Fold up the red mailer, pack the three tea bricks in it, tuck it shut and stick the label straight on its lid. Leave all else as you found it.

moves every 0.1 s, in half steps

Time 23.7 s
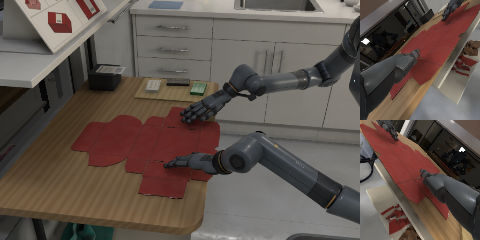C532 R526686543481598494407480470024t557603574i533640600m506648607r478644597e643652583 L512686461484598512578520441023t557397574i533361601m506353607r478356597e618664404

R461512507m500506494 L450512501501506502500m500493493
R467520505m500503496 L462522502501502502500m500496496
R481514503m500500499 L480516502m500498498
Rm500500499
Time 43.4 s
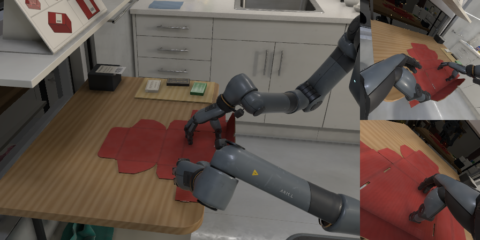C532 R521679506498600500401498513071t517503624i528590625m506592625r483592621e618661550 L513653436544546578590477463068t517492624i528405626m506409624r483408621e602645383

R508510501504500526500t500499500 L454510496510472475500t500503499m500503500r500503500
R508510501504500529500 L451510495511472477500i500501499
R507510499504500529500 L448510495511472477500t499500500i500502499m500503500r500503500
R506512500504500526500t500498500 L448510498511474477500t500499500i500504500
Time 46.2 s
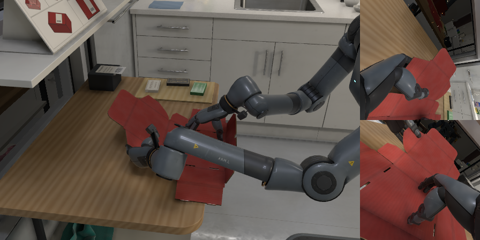C532 R521679506493600501401493513080t518496624i528593625m506594624r483594621e619661550 L475659479512507599584445494049t517485623i527419624m506421625r485421621e580644414

R497514503497500479500t499503501i500499500m500499501 L524422497491516529500t501480497i499513499m500505499
Rt499510501i500495500m500497501 L528424499487516530500t501481496i499512498m500505499
R501516502t500517501i499492501m500495501 L532426503484512530500t501484496i499511498m500504499
Rt500517501i499490501m500494501 L536430511481510530500t499511503i500497501m500501501r500502500
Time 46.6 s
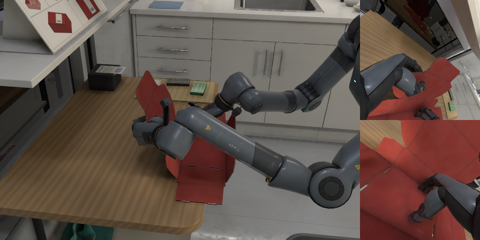C532 R520679506503600499401503513070t517505625i528592625m506593624r483594621e616660548 L482641479519522596594467489017t518463620i526431623m506427623r485426621e582644409

Rt500494499i500502500m500501501 L537432518477508528500i500497502m500501501
Ri500504500m500503501 L538436522476508527500t499512503i500496501r500502500
Ri501505499 L541444525474508525500t500501500i500501500m500499500r500505500
Ri500505499m500503501 L542452530476506524500t501491499i500505499m500501500
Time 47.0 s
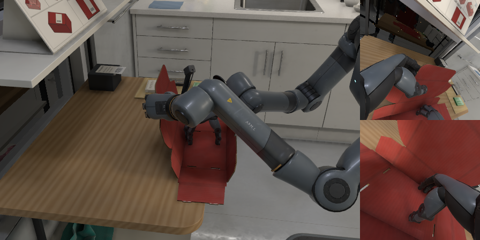C532 R521679506502600499401502513075t517501624i528593625m506593624r483594621e616660549 L490627483517543589598485488033t517476623i526426625m506427624r485429621e582642404

Rm500503501 L542468530480504520500t502482496i499511498m500504499r500503500
Ri500499500 L544482525488502516500t502481495i499511498m500505499r500503499
Rm500504501 L544490525491502514500t502480492i499512497m500506498r500504499
L540494524492502512500t501486494i499509497
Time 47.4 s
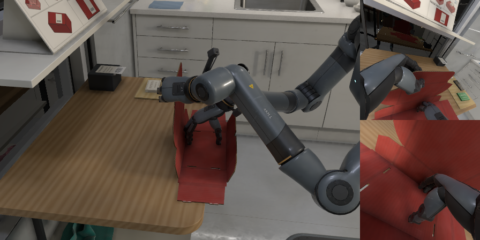C532 R521679506502600500401502513077t517500624i528595624m506593624r483594621e616660549 L499623488513554583599496488008t519458619i525436623m506431623r486433620e584643402

L523498514t500491497i499508498m500506499
L507500508t500500501i500505499m500502500
Rm500503502 Lt500507503i500501500m500500501r500500501
Lt500508504i500499501m500498502r500499501
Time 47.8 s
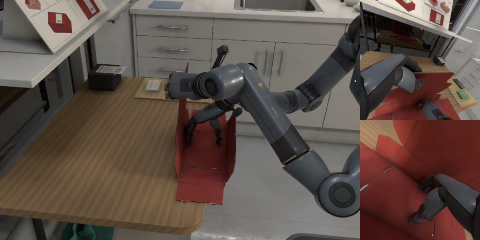C532 R521679506502600500401502514077t517500624i528594625m506594624r483594621e616660549 L503622490510557581599500487002t518455619i525438623m506435623r486435620e585644401

L498502504500500500500t500507503m500499501
R500518500499498493500 Lt499514503i500496501m500499501
Lt499509502i500497501m500501501r500502500
Li500501501m500503501r500503500
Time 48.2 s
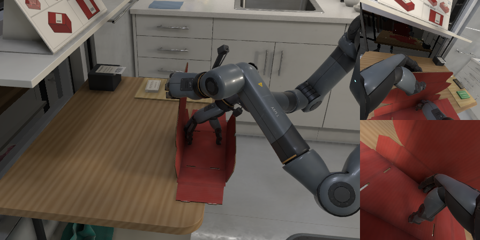C532 R521679506502600500401502513077t517500624i528594625m506594624r483594621e616660549 L504622490510557581599500487018t517468623i525434624m506434625r486434621e585644402

Rm500504501 Lt500500501i500501500m500502500r500501500
Lt500500501i500503500m500502500r500501500
Lt500493498i500504499m500502499r500502499
Lt502483494i499509497m500505498r500503499
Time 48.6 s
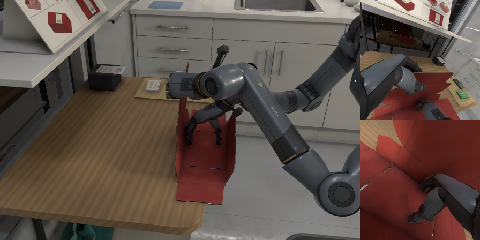C532 R521679506502600500401502513077t517500624i528594625m506594624r483594621e616660549 L504622490510557581599500487012t517465623i525438624m506436625r486436621e585644402

Lt503475490i499513495m500508497r500504499
Lt502482492
Lt501489495i499509497m500505498
Lt501490496m500505498r500502500
Rm500504502 Lt502488495i499511496m500506498
Lt503483492i499513495m500507497r500503499
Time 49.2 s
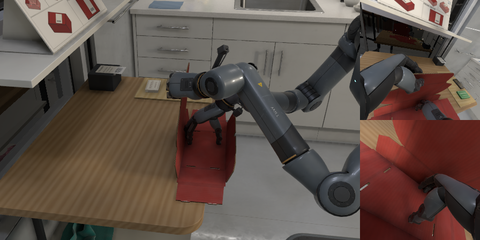C532 R521679506502600500401502513077t517500624i528594625m506594624r483594621e616660549 L504622490510557581599500487000t518456620i525442623m506440623r486438621e585644402

Lt503482491r500504499
R498518501m500504501 Lt503481491i499514495m500508497
hold
L494506500499500496500t503481491i499515494m500508497
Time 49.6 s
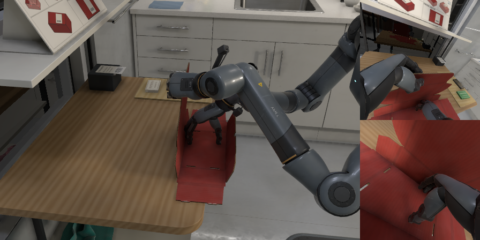C532 R521678506502600500401502513077t517500624i528594625m506594625r483594621e616660549 L504622490510557581599500487000t518456620i525442624m506440624r486439621e585644402

L494510500499500493500t503480490m500509497
L496512501499500493500
L497514500498500491500
Rm500504500 L497516500
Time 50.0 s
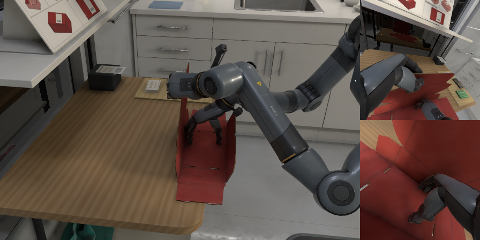C532 R521678506502600500401502513077t517500624i528594625m506594625r483594621e616660549 L504622490512557581599497488000t518456620i524442623m506441624r486439621e584643402

R498518501 L494516500
hold
hold
R498478501m500504501e484492503
R500440506499498496500t500499500i500501500
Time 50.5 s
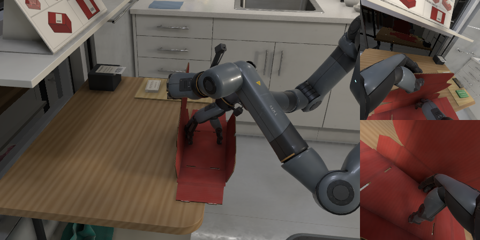C532 R521678506503600500401503513078t517500624i528594625m506596624r483594621e615659549 L503622490512557581599496487000t518456620i524442623m506441624r486439621e584643402

R507420520498484501500m500499500
R522424540499472508500m500497499r500501500
R531436553499466511500
R530448559498464510500
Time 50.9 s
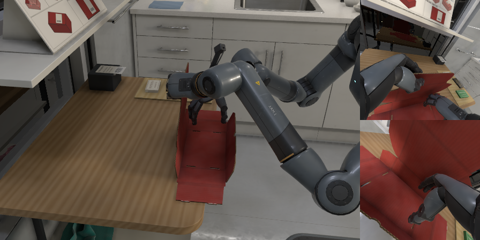C532 R525661514498600499400498495080t517499624i528595625m506596624r483595621e617658556 L503622490513557581599496487000t518456620i524442623m506441624r486440621e584643402

R530466564498464507500
R530480570498464507500t500499500
R530492577498462507500
R529498581497462505500
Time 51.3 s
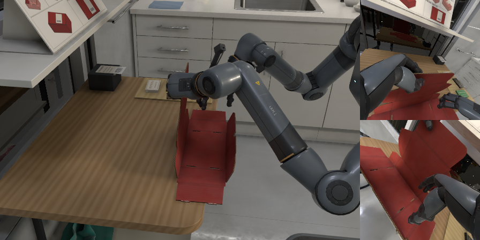C532 R532655529492600497406491468080t517498624i528595625m506595624r483595621e628658568 L503622490513557581599496487000t518456620i524442623m506441624r486440621e584643402

R526504587497464505500
R520508589497464505500i500501500m500501500r500501500
R513512590497464505500
R503518591497462505500i500501500
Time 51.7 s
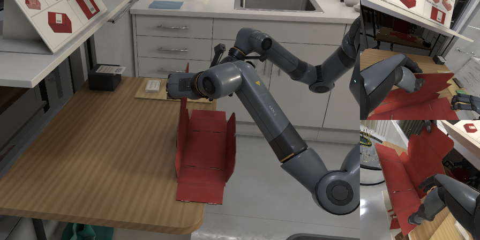C532 R537656548488599492419486444081t517498624i528595625m506596624r483596621e638655578 L503622490513557581599496487000t518456620i524442623m506441624r486440621e584643402

R483530584495464504500
R463542576495466504500t500499500i500501500r500501500
R440556556495470504500
R431560537495476504500
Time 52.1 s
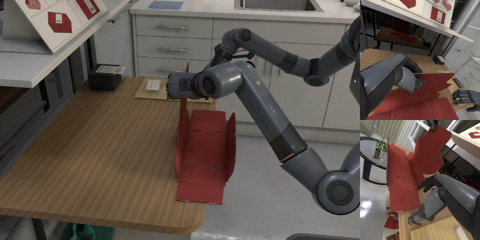C532 R532663563488598486434481427082t517497624i528596625m506596624r483596621e632650582 L503622490512557581599496488000t518456620i524442623m506441624r486440621e584643402

R454540517
R483516505501496502500
R499502498
hold
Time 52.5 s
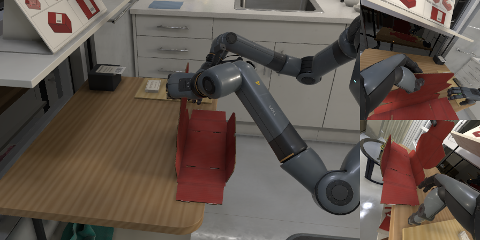C532 R524670566487598483441479422083t517497624i528596625m506596624r483596621e626648581 L503622490512557581599496488000t518456620i524442623m506441624r486440621e584643402

hold
Rt517508502i501508498m500504501r500501500
Rt546535495i502521493m500517499r499509498
Rt556562478i503532484m500538491r498519495
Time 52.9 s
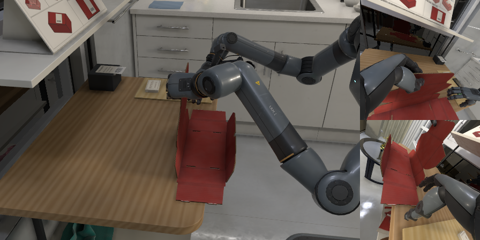C532 R524670566487598483441479422081t538507625i529606622m506603625r483599621e626648581 L503622490513557581599496487000t518456620i524442623m506441624r486440621e584643402

Rt536579460i504535476m500546481r496536484
Rt498573456i503525480m500535480r497532484
Rm500515489r498521486
Rt484520488i500503496m500507493
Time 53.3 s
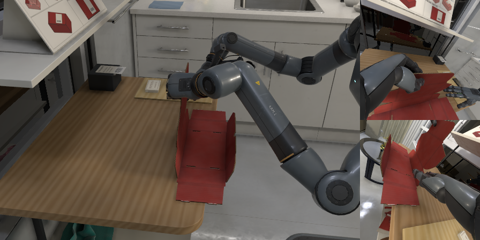C532 R524670566487598483441479422038t573590581i533641599m506648606r479635606e627648581 L503622490513557581599496487000t518456620i524442623m506441624r486440621e584643402

Rt491505500i499496504m500494505
Rt494494510i499489511m500449522r503475515
Rt488486515i498481516m500402502r507423512
Rt480481515i498479515m500405459r508403473
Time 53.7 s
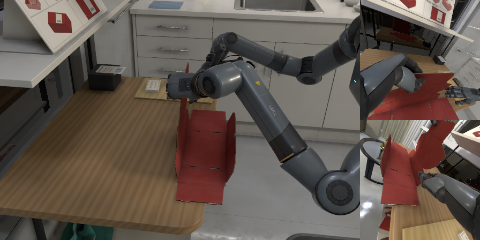C532 R524670566487598483441479422012t559597582i532635605m506617623r480623613e626648581 L503622490513557581599496487000t518456620i524442623m506441624r486440621e584643402

Rt480484509m500445444r505432445
Rt486489505i499490505r501476448
Ri499492504
Rt497498500m500500493
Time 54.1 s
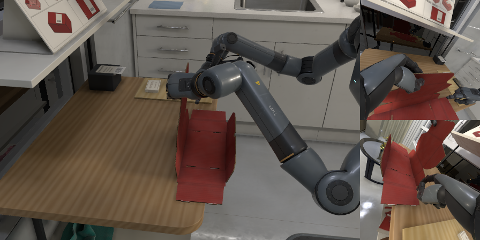C532 R524670566487598483441479422000t537578594i530613619m506539570r487537561e627648581 L503622490513557581599496487000t518456620i524442623m506441624r486440621e584643402

R492504499t499500499m500501495 L500514500
R458520497t499500500 L503514500
R424534489 L504514499
R423534467 L504514499
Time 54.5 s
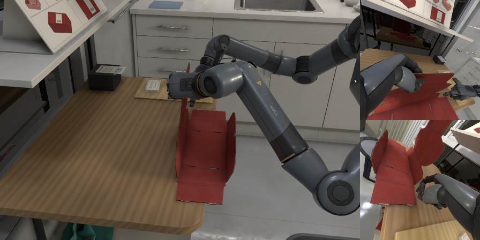C532 R516673565487598483441479422000t535578594i530610621m506540565r487537559e619647579 L504622490512557581599496488000t518456620i524442623m506441624r486440621e584643402

R445526447 L504514499
R495508451 L506514498
R538494467503502500500 L504514499
R558488473506506498500e557530501 Lt502480491i499515494m500509496
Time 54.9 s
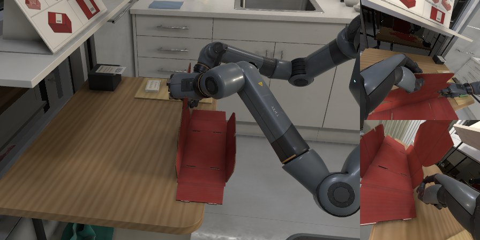C532 R512676557488598484441480422000t535577595i530610621m506540565r487537559e618648576 L505622490513557581599496487000t518456620i524442623m506441624r486440621e585644401

R560484468509512492500
R553482454512516487500
R543484443515518484500
R525486435515520487500
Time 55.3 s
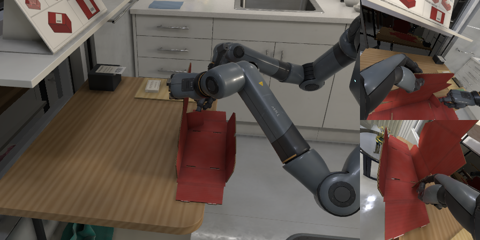C532 R524673549493600493432490427000t535577595i529610621m506540565r487537559e627653576 L505622490513557581599496487000t518456621i524443624m506441624r486440621e585644401

R511490431511520488500
R497496439506518492500
R486502454503516497500
R481504463500514500500i500501499
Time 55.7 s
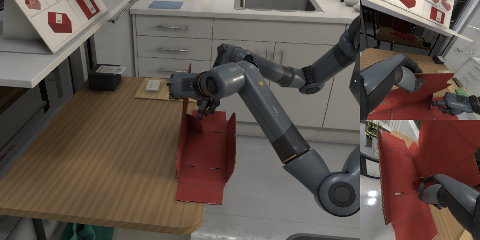C532 R526671535500600501421500439000t535577595i529609621m506540565r487537559e624654572 L505622490513557581599496487000t518456621i524443624m506441624r486440621e585644401

R481506472498514501500
R480504475500514500500
R484504479500510500500
R501500502500496500500
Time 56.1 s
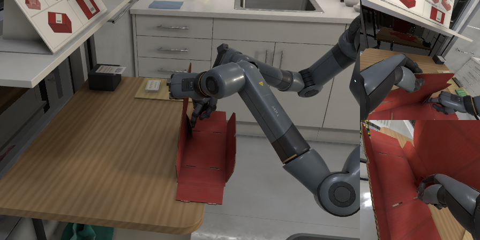C532 R523671529500600500415500447000t535577595i529609621m506540565r487537559e621655568 L505622490513557581599496487000t518456621i524443624m506441624r486440621e585644401

R519498528500482500500
R524498545500478500500
R518500551500480500500
R509502553497484503500
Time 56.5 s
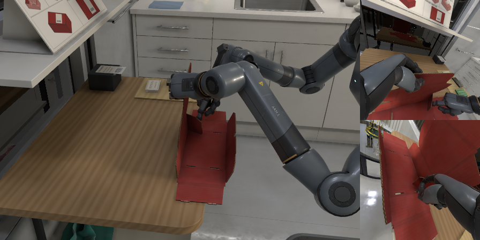C532 R527671537499600500424500435000t535577595i530610620m506540565r487537559e625654573 L505622490513557581599496487000t518456621i524443624m506441624r486440621e585644401

R506508556491484505500
R515516559488482511500e534504515
R526522560485480513500e546508513
R539522562484476512500i500500501e553504515
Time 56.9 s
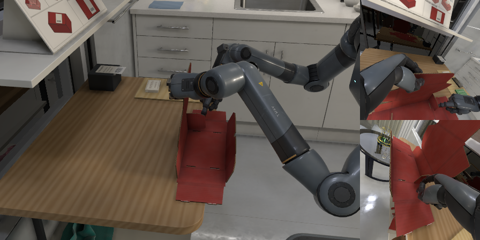C532 R531674549492599491434488426000t535577595i530610620m506540565r487537559e633654577 L505622490513557581599496487000t518456621i524443624m506441624r486440621e585644401

R550520560484474512500
R565518552487474509500
R580514542491472505500i500499500
R587510517496474501500
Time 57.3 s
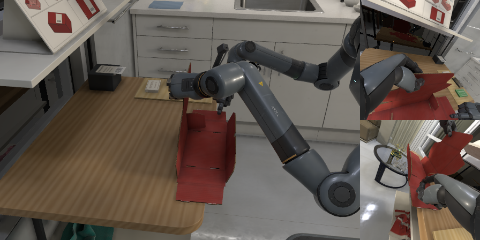C532 R542677559487597481448477418000t535577595i530610621m506540565r487537559e645654580 L505622490513557581599496487000t518456621i524443624m506441624r486440621e585644401

R584510495499480498500
R552508492
R517504495500496497500
hold
